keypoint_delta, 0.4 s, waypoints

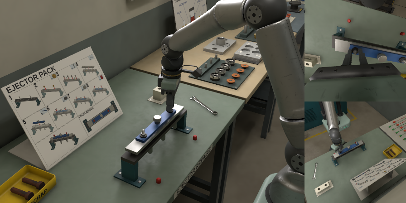R 72 654 1094, 0 100 0, -24 0 -97, 20. Camera 795, 1 50 86, 100 -1 0

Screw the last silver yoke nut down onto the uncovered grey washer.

R500500500472499496528499503
